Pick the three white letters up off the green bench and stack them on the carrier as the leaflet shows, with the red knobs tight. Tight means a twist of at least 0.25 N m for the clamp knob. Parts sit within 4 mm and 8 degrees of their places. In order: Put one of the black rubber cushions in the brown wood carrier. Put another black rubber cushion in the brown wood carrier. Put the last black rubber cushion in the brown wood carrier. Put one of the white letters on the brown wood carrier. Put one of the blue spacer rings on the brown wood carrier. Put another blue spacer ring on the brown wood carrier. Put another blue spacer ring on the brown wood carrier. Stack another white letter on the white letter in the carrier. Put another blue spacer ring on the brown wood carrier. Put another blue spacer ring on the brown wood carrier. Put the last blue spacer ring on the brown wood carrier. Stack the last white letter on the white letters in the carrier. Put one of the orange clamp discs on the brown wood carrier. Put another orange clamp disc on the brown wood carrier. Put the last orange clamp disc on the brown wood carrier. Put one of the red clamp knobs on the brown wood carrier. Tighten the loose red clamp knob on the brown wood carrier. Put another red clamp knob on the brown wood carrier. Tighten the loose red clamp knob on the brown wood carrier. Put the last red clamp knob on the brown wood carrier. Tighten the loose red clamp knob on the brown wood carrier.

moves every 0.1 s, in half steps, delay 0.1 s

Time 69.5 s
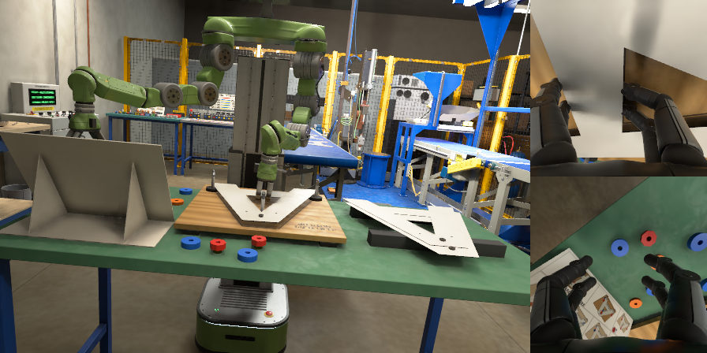C512 R350560546500600500552500585072t518456647i518544647m482544647r482456647e404503603 L504590563494599515494514401067t519499637i518416642m482419643r482499640e536533627

Lt499520507i500508504m500505503r500510503
Lt499521506m500503501r500508501
Lt499522506i500504501m500500499
Lt499525507i500501500m500497498r500505499
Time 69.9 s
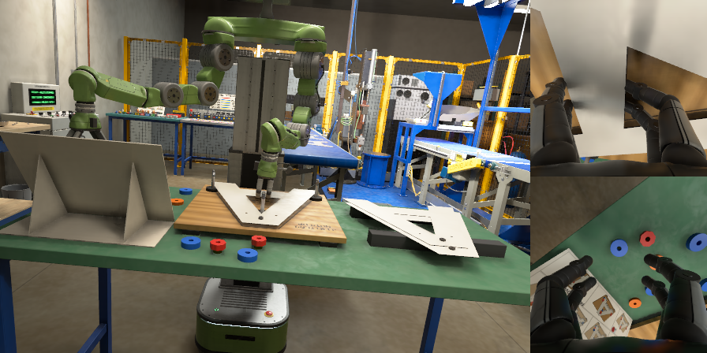C512 R351559547500600500552500585072t518456647i518544647m482544647r482456647e404503603 L504588564494599513495513401076t519511642i518420644m482421645r482511645e536533627

Lt500525506i500498498r500505499
L505520507504500501500t501520503i500497499r500509501
Lt501521503i500497499r500509502
Lt501523504i500499500r500506501
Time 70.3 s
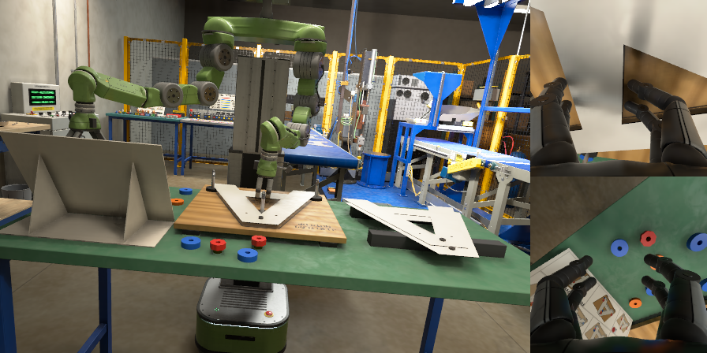C512 R350559547500600500552500585072t518456647i518544647m482544647r482456647e404503603 L504587563494599512495512401085t519520644i518419643m482419643r482518645e536533627

L507520503503502500500t501524505r500504501
Lr500506501
Lt500514505i500499499m500498499r500505502
Lt499510506r500503502
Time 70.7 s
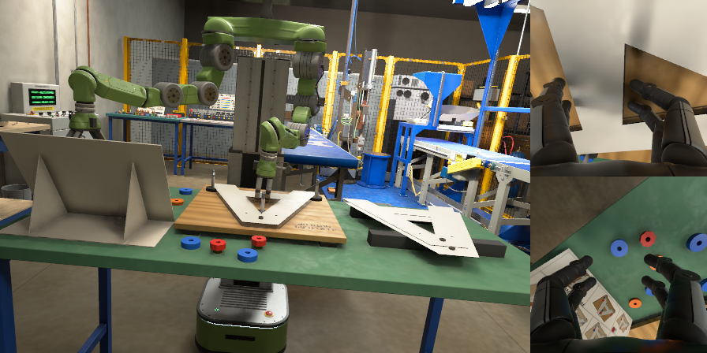C512 R350559547500600500552500585072t518456647i518544647m482544647r482456647e404503603 L504587563494599512495511401089t519523643i518418643m482418643r482523645e536533627

L507520503r500501502
Lr500500502
Lr500500502
Lr500501502
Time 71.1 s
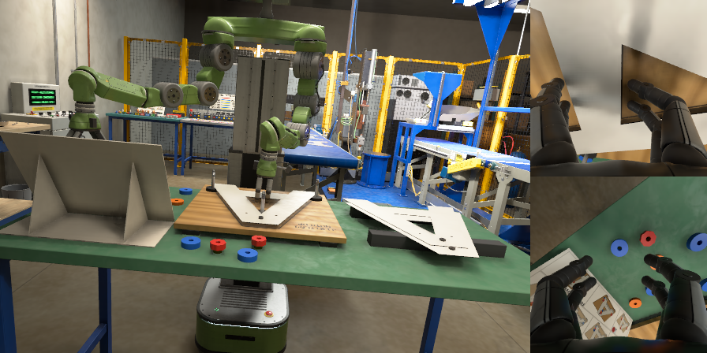C512 R350559547500600500552500585072t518456647i518544647m482544647r482456647e404503603 L504587562494599511495511401086t519519644i518417642m482417642r482521647e536533626

hold
hold
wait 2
R503510500500508500500 L507516511
R503526500500520500500 L507512511
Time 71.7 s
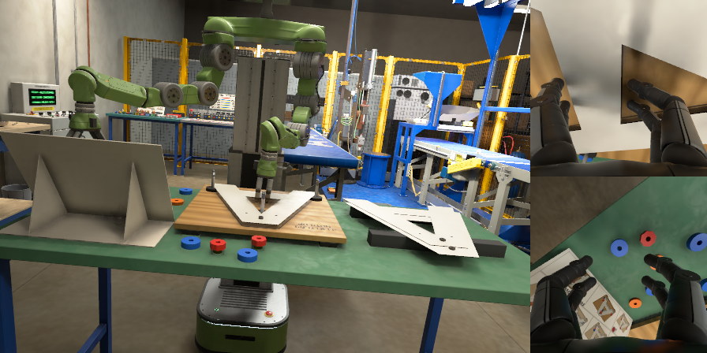C512 R350559547500600500553500585072t518456647i518544647m482544647r482456647e404503603 L504587563494599511495511401087t519520645i518417642m482417642r482521647e536533626

R504552501500540500500 L507510513
R504574501500558500500 L508508516r500501498
R506586502500568500500 L506498515t500511504r500502498
R506582502500564500500 L505486509r500500499
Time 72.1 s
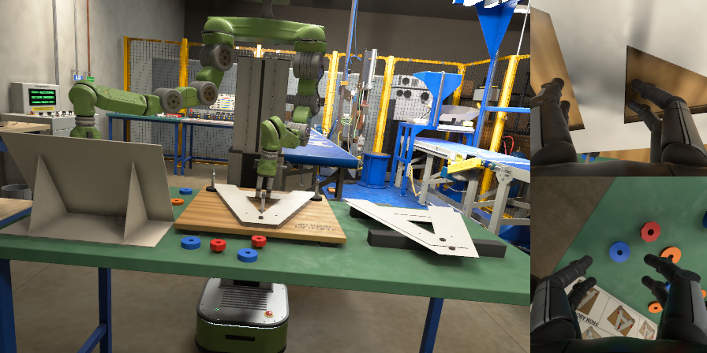C512 R351573547501600500578499562072t518456647i518544647m482544647r482456647e404508603 L504586564494599512494512401093t518526647i518417642m482417642r482523647e536533628

R506560502499542502500 L510468503t499507503
R503526502 L510470503
R502502504499502502500
hold
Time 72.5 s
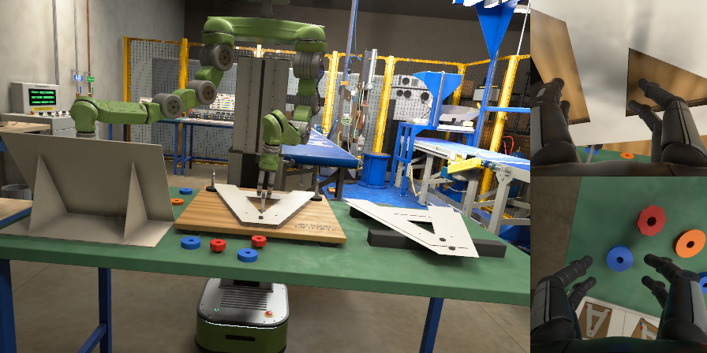C512 R351583546500600500591500541072t518456647i518544647m482544647r482456647e404513603 L506581564494599513494513401102t518535651i518417642m482417642r482523647e537531628

hold
R502500501
hold
hold
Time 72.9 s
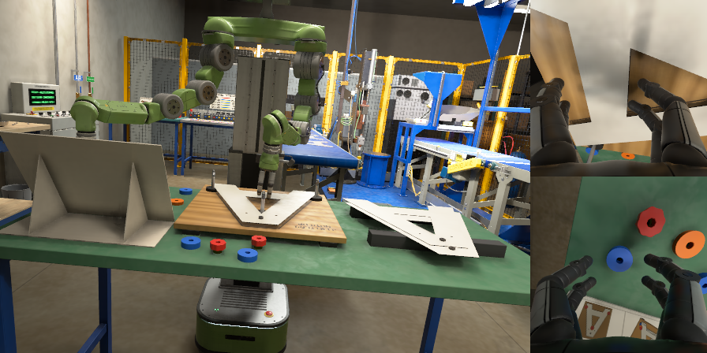C512 R351583547500600500591500541072t518456647i518544647m482544647r482456647e404513603 L506581565494599514494513401102t517535651i518417642m482417642r482523647e537531628

R503484502 L506488502
R503466502 L513474500
R502438504 L537466496
R503420502 L561464487498500499500
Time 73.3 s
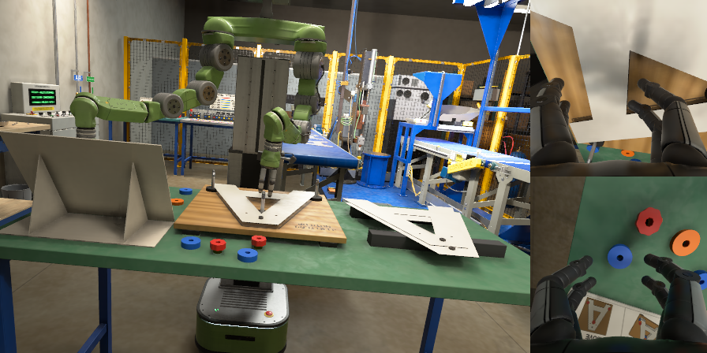C512 R351579547500600500591500541072t518456647i518544647m482544647r482456647e404513603 L507578564494599514494513401102t517535651i518417642m482417642r482523647e537530628

R502418501e497484495 L582464484497500498500e514468501
R503432502 L595464481
R502460501 L602466481497500498500
R502494501 L602468481497498498500
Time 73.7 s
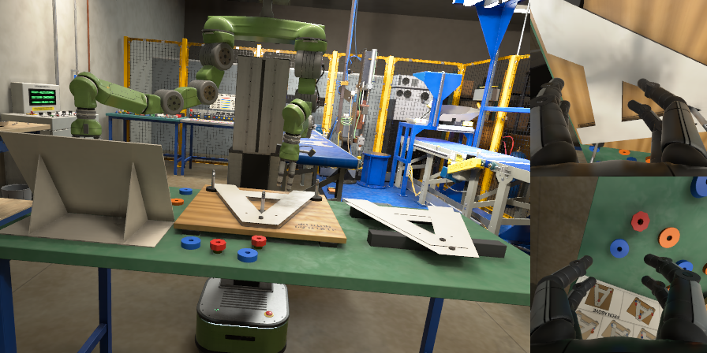C512 R351563547500600500591500541072t518456647i518544647m482544647r482456647e404509603 L528569560495599511494511401102t517535651i518417642m482417642r482523647e541522628

R502528501 L602470484497498498500
R503558502500502500500 L604474488497500498500
R503578502 L606478492495500496500
R504584501 L608482499
